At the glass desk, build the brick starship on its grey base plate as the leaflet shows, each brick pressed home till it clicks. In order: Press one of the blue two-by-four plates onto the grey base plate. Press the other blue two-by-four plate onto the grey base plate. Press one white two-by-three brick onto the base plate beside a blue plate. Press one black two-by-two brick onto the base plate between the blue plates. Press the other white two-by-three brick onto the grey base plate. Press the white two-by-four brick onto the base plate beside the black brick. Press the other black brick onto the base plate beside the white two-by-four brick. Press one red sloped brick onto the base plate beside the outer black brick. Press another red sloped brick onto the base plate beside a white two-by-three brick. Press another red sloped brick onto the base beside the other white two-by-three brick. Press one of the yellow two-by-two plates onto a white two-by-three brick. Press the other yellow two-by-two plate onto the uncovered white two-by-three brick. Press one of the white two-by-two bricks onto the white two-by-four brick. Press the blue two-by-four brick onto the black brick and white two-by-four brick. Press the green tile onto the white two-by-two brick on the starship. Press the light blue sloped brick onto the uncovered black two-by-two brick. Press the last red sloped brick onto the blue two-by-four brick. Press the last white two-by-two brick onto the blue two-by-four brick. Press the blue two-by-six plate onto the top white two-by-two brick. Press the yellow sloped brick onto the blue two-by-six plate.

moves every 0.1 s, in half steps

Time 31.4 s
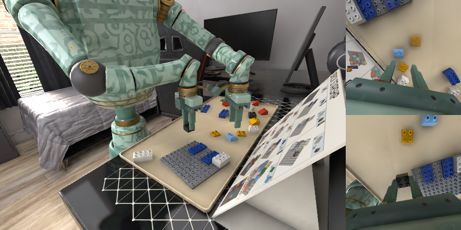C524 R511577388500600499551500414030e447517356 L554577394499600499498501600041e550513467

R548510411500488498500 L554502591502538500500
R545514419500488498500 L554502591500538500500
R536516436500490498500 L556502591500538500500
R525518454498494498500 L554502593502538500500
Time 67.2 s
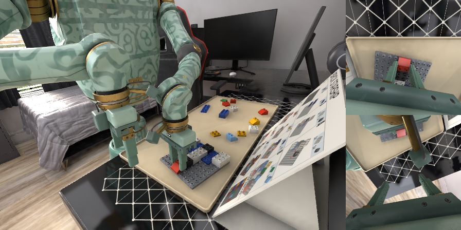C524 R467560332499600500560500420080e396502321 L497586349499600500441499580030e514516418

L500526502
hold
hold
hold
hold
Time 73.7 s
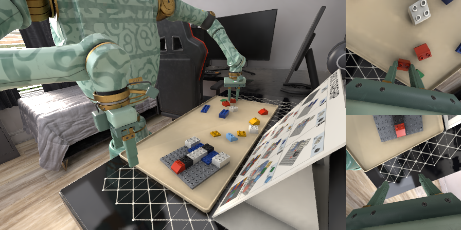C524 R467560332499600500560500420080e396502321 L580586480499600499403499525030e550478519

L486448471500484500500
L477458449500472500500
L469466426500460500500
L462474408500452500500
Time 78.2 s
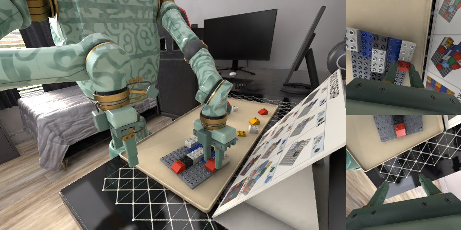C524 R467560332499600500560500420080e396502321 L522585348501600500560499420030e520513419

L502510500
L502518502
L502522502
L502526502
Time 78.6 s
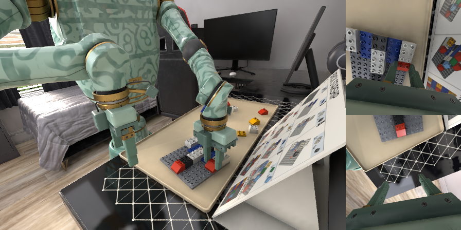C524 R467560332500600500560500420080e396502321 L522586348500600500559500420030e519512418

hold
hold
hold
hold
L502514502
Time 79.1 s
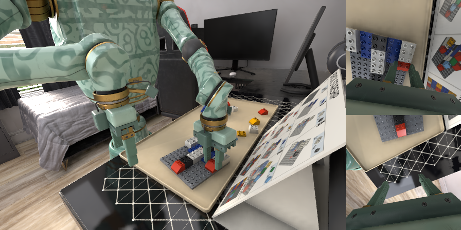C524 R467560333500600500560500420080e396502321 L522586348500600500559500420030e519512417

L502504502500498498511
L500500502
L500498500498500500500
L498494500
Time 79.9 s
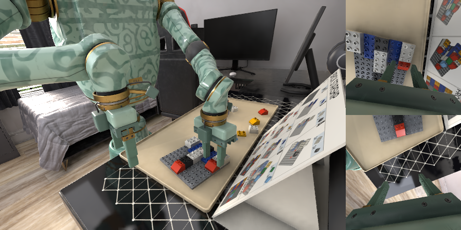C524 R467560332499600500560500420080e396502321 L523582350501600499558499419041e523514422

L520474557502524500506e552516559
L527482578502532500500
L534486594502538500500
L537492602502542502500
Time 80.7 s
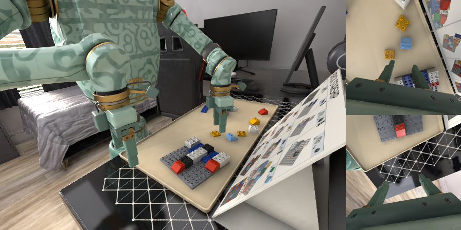C524 R467560332499600500560500420080e396502321 L537576388501600499506498400047e545518460

L537502606502542502500
L537502606502542502500
L537502604500544500500
L537504604500544500500
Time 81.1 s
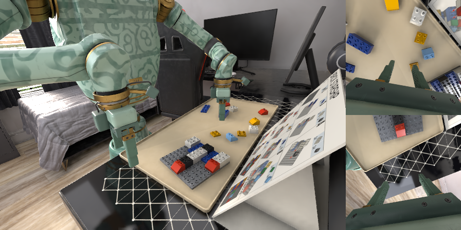C524 R467560332499600500560500420080e396502321 L545577410500600498474498404047e550512483

L537504604502542500500
L539504602502542500500
L537504602502544502500
L537504602502544500500
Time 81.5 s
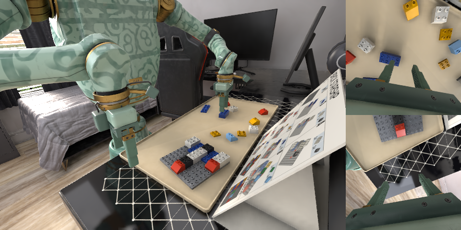C524 R467560332499600500560500420080e396502321 L553578433500600499444499417047e551500502

L537504604500542500500
L537504604500542500500
L537504602500542500500
L536504600502542500500
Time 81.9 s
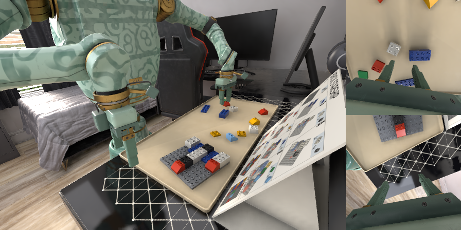C524 R467560332499600500560500420080e396502321 L561579455500600498421499439047e551484516

L534502592502540500500
L525500575500532500500
L518500555500524500500
L510502531500514500500
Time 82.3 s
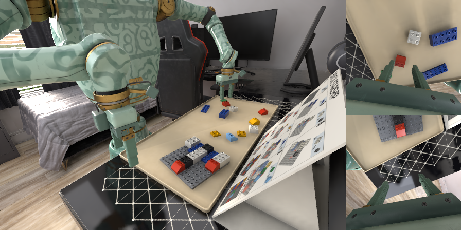C524 R467560332499600500560500420080e396502321 L567579471499600498409499460047e550473520

L505502514
hold
L500498500502500500500
hold
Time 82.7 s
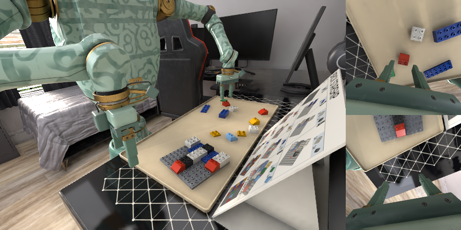C524 R467560332499600500560500420080e396502321 L568580473499600499408499462047e550472521

hold
hold
L498514500
L498528500
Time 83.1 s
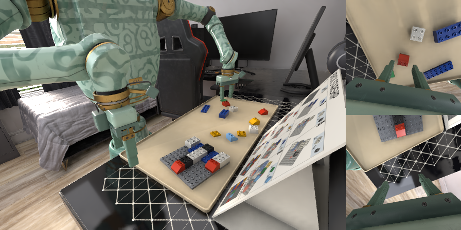C524 R467560332499600500560500420080e396502321 L567582473499600499408499462047e550474520

L500534502
L500532500
L500522500
L500512500500500500460
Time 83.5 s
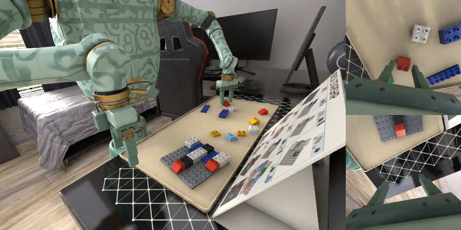C524 R467560332499600500560500420080e396502321 L568587473499600499408499462047e549479519

L500504500500500500460
L500500498500500500462
hold
hold
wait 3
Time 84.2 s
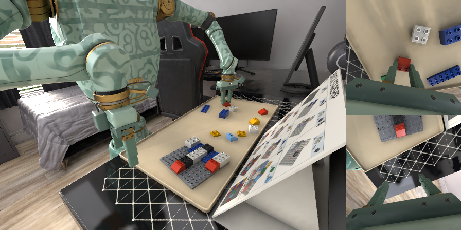C524 R467560332499600500560500420080e396502321 L568588472499600499408499462030e549480519

L498478500
L496458494500502500500
L487452481500508500500
L474456462500514500500
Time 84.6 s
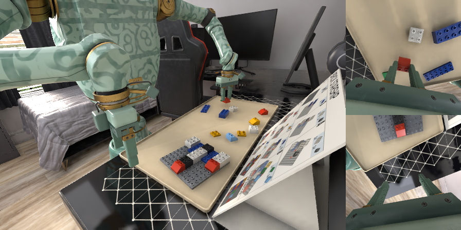C524 R467560332499600500560500420080e396502321 L566581471499600499407499464030e550475520

L460464440500522500500
L449472423500530502500
L444478413500534500500
L440484410500534500500
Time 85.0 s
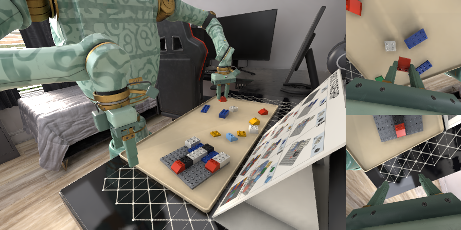C524 R467560332499600500560500420080e396502321 L556574455499600499401499485030e551481517

L440490410500534500500
L440492410498534500500
L438496408498534500500
L438498408500534500500
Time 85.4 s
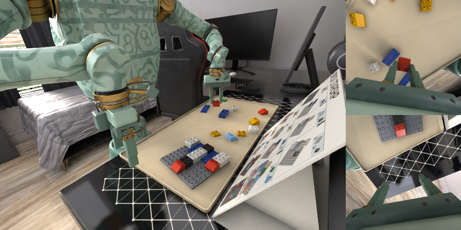C524 R467560332499600500560500420080e396502321 L543572436499600499401499510030e551498506

L440500410500536500500
L440502410500536500500
L438502410500534500500
L438504410500534500500
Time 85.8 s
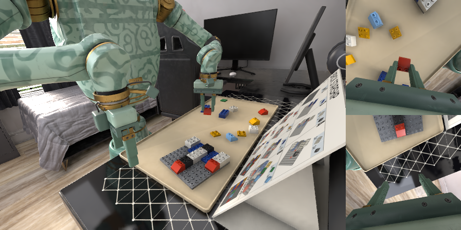C524 R467560332499600500560500420080e396502321 L530573416499600499407499537030e550512485

L440506410500534500500
L440506410500534500500
L440508412498534500500
L440510412498534500500
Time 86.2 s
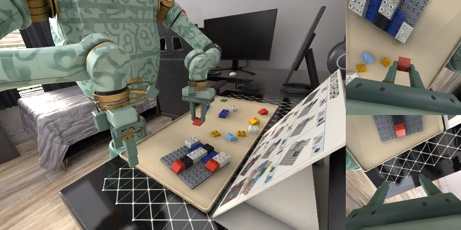C524 R467560332499600500560500420080e396502321 L517575396499600500420499559030e544520463

L440510412498534500500
L445512417498532500500
L454514433498528500500
L467514450498520500500
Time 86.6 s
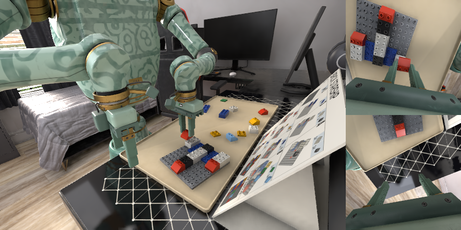C524 R467560332499600500560500420080e396502321 L505577378499600500436499577030e535522444

L482510471498510500500
L491506489498504500500
hold
hold
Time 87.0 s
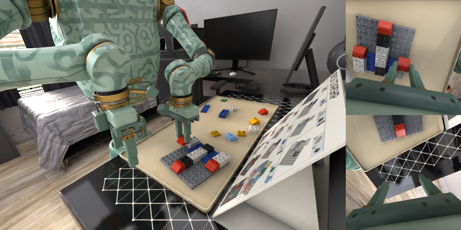C524 R467560332499600500560500420080e396502321 L502579374499600499440500580030e532522441

hold
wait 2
L500510502
L502520502
L502522502
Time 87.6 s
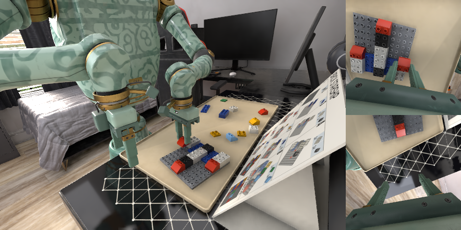C524 R467560332499600500560500420080e396502321 L502581374499600500440500580030e531523441

L500520500
L500516500500500500500
L500512500
L502508500
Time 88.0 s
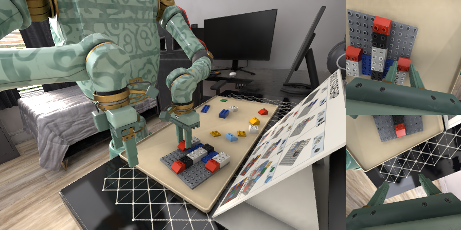C524 R467560332499600500560500420080e396502321 L503585374499600500440499580030e530524441

L506504500
L504504502500500500500
L502504504
L500504502
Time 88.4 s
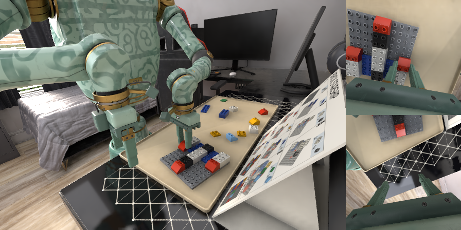C524 R467560332499600500560500420080e396502321 L503585374498600500440499580030e530524441

hold
L500512502
L502522502
L502528502
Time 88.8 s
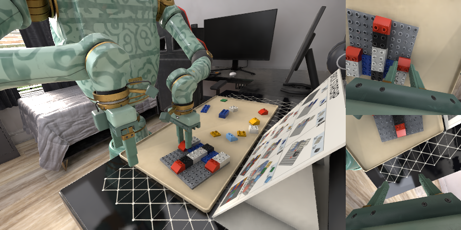C524 R467560332500600500560500420080e396502321 L503585374499600500440499580030e530524441

L502534502
L502536502
hold
hold
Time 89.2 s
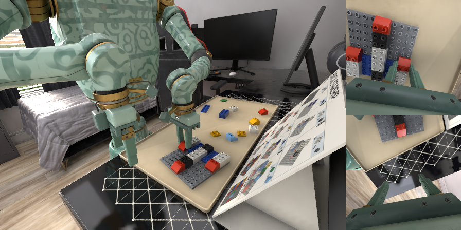C524 R467560333500600500560500420080e396502321 L503585374499600500441499581030e530524440

L500516504
L498502504500500502500
L498500502
L498502502500500500500
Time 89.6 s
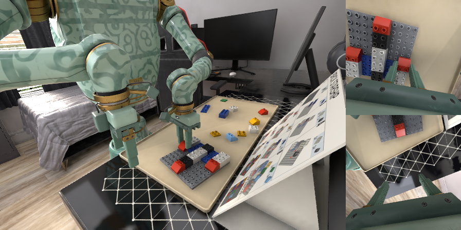C524 R467560332499600500560500420080e396502321 L503585374498600500441499581030e530524441

L502504502
L504504502
hold
L502504500
L500504502
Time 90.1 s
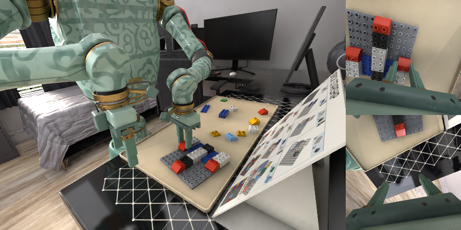C524 R467560332499600500560500420080e396502321 L503585374498600500441499581030e530524441

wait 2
L500504502
hold
L502504504
L502504502
hold
L502514502
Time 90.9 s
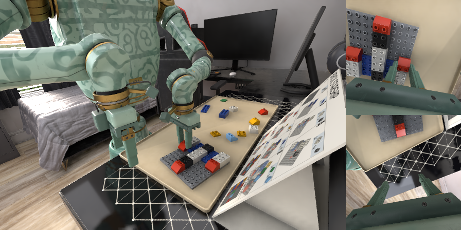C524 R467560332499600500560500420080e396502321 L503585374498600500441499581030e530524441

L502522502
L502530502
L502536502
hold
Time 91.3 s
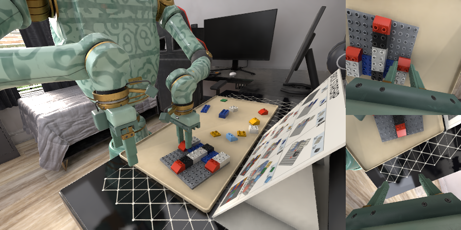C524 R467560333500600500560500420080e396502321 L503585374499600501441499580030e530523440

hold
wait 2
L500516504
L498500504500500502500
L496500502
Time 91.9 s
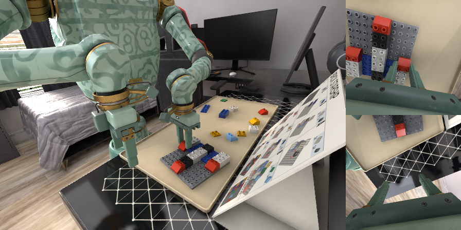C524 R467561332499600500560500420080e396502321 L503585374499600501441499581030e530524441

L498502502
L502504502
L506504500
L504504502
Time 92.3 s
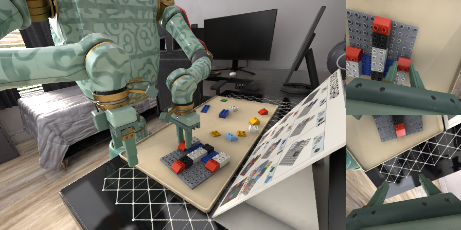C524 R467560332499600500560500420080e396502321 L503585374499600501441499580030e530524441

L502504506
L500504504
L498502500
hold
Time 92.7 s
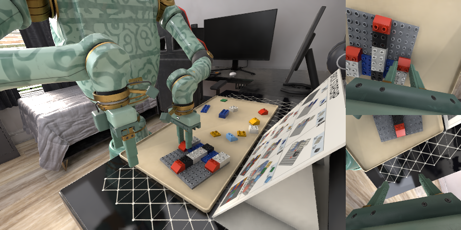C524 R467560332499600500560500420080e396502321 L503585374499600501441499580030e530524441

L498502502
L500502500
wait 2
L502502502
L500510502
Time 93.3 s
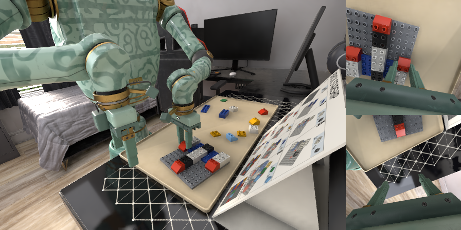C524 R467560332499600500560500420080e396502321 L503585374498600501441498580030e530524441

L500520500
L500522500
L500526500
L500528502
hold
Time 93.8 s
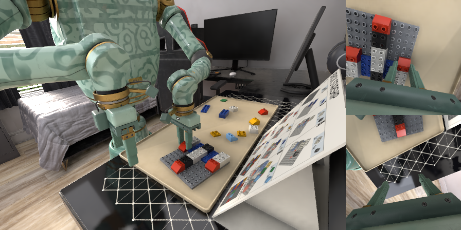C524 R467560332500600500560500420080e396502321 L503586374499600500441499581030e530524441

hold
hold
L500516502
L500504500502500500511
L500500500
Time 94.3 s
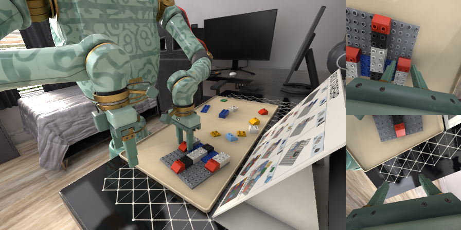C524 R467560332499600500560500420080e396502321 L503586374499600501441498581041e530524441

hold
L500496500
L500492502
L506480506
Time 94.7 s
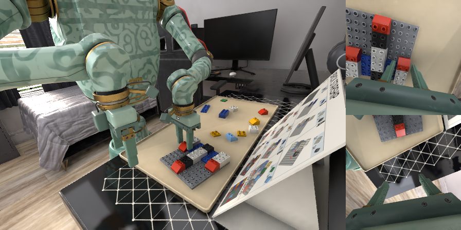C524 R467560332499600500560500420080e396502321 L503585375499600501441498581041e530524441

L515468511498504500500e515496513
L531468522498510500500
L550478537500516500506
L571486550500522500500
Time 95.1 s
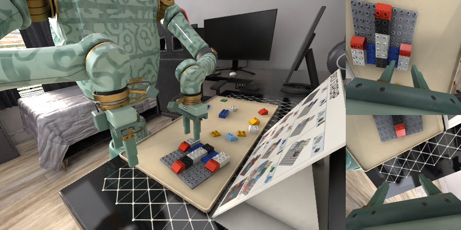C524 R467560332499600500560500420080e396502321 L512579380499600500448499586047e536522447

L584490559500526500500
L584496563500526500500
L580502559500526500500
L567504548500520500500
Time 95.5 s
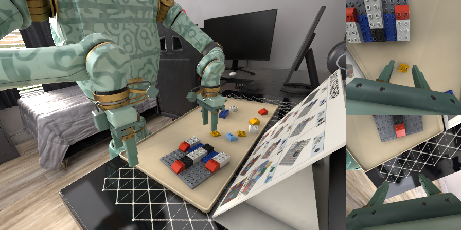C524 R467560332499600500560500420080e396502321 L530579393499600500466500594047e546517462

L548504535500514500500
L527502520500508500500
L513502509500504500500
hold
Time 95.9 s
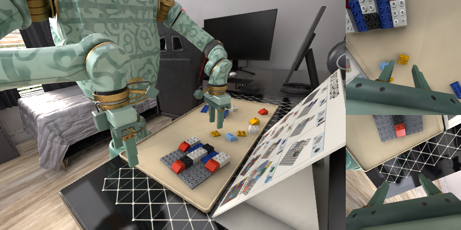C524 R467560332499600500560500420080e396502321 L535579397499600500471500596047e548515468

hold
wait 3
L500518502
L500534502
L500542502
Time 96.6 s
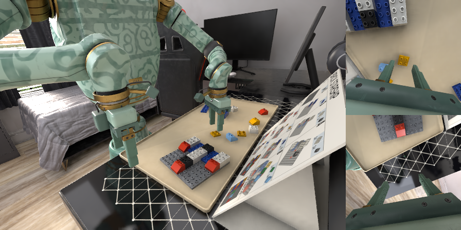C524 R467560332499600500560500420080e396502321 L536583397499600500471500596047e547517468

L500542500
L500530500
L498516500500500500460
L498506500500500500460
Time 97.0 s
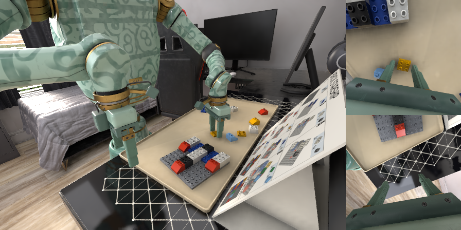C524 R467560332499600500560500420080e396502321 L536590397499600500471500596031e545519467

L498500500500500500469
hold
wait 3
L492472497500498500500
L481446489500494500500
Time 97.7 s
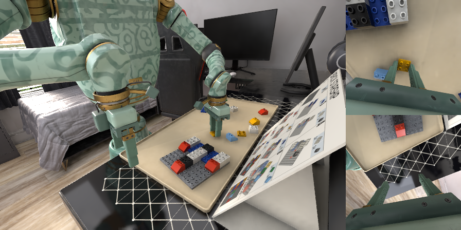C524 R467560332499600500560500420080e396502321 L535588397498600500471500596030e546518467

L466444476500484500500
L448458463500476500500
L429474450500470500500e474516444
L420488445500468500500
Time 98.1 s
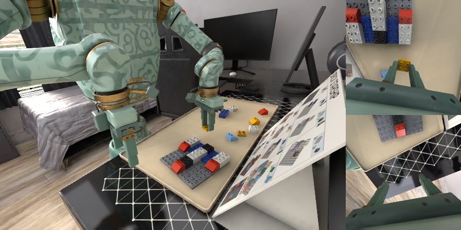C524 R467560332499600500560500420080e396502321 L524578389499600499455500589030e544519459

L431502454500472500500
L450508465500478500500
L471506480500486500500
L487504491
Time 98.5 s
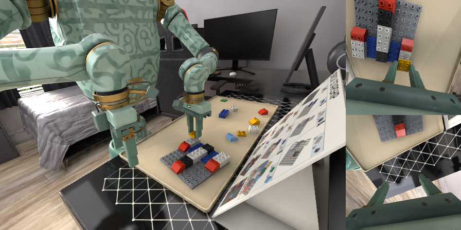C524 R467560332499600500560500420080e396502321 L512579381499600500441499581030e538522449

L496502498
hold
hold
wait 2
L500506502
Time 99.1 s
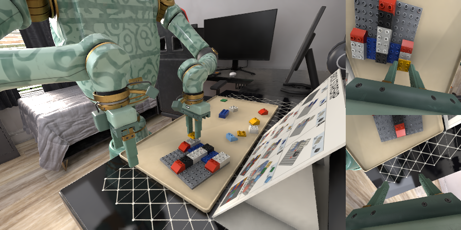C524 R467560332499600500560500420080e396502321 L512580381499600500441499581030e537522449

L500514502
L500514502
L500512500
L502506500
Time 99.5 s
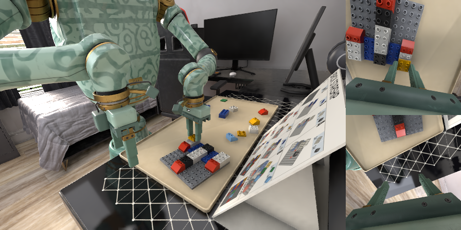C524 R467560332499600500560500420080e396502321 L512583381499600500441499581030e536523449

L502502502
L500502504
hold
L498502502
L500502500
